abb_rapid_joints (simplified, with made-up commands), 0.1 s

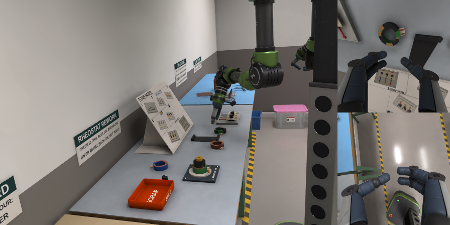R joints 65 -9 117 47 -84 78, 342 -558 230, 31 -40 -87, -85 -52 -7, 13, tips 0 -16 130, 12 14 131, -12 14 130. L joints -23 -10 100 -28 -103 -33, 415 153 87, 36 -3 -93, -49 84 -22, 30, tips 0 24 145, 12 -23 146, -12 -23 146. Torso joints 835. Base. Camera -645 1242 572, 77 -58 -28, -62 -78 -9
T_ROB_R: MoveAbsJ [65.3,-9.4,117.0,46.8,-84.3,78.3], v10, fine, tool0;
T_ROB_R: g_MoveTo 13.0;
T_ROB_R: Set_thumb [0.0,-15.7,129.6];
T_ROB_R: Set_index [11.5,14.4,130.9];
T_ROB_R: Set_middle [-11.5,14.5,130.4];
T_ROB_L: MoveAbsJ [-22.5,-10.3,99.7,-28.4,-103.0,-32.6], v10, fine, tool0;
T_ROB_L: g_MoveTo 29.9;
T_ROB_L: Set_thumb [0.0,24.0,145.3];
T_ROB_L: Set_index [11.5,-23.1,146.2];
T_ROB_L: Set_middle [-11.5,-23.0,146.4];
Set_torso [835.4];
Set_base [0.0,0.0,0.0];

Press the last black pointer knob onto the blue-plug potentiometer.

T_ROB_R: Set_thumb [0.0,-15.8,129.7];
T_ROB_R: Set_index [11.5,14.8,130.9];
T_ROB_R: Set_middle [-11.5,14.3,130.4];
T_ROB_L: MoveAbsJ [-11.2,-16.3,104.6,-28.6,-99.2,-32.1], v500, fine, tool0;
T_ROB_L: Set_thumb [0.0,23.3,145.2];
T_ROB_L: Set_index [11.5,-23.2,146.2];
T_ROB_L: Set_middle [-11.5,-23.1,146.1];
Set_base [0.0,0.1,0.0];
